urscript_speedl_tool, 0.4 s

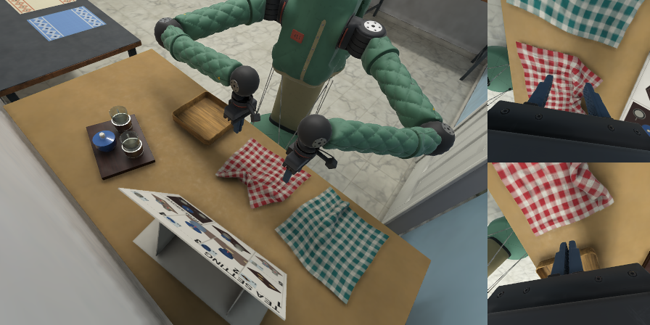R 59 671 622, 0 100 0, -72 0 -70, 4. L 244 669 440, 0 100 0, -72 0 -70, 56. Base. Camera 1618, 10 81 57, 99 -12 0

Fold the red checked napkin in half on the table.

speedl(in_tool([0.029, 0.035, 0.091, 0.00, 0.00, -0.16]), a=5) # right
rq_move(163) # right
speedl(in_tool([0.007, -0.008, 0.095, 0.00, 0.00, 0.00]), a=5) # left
rq_move(126) # left
set_base([0.000, 0.000, 0.000])
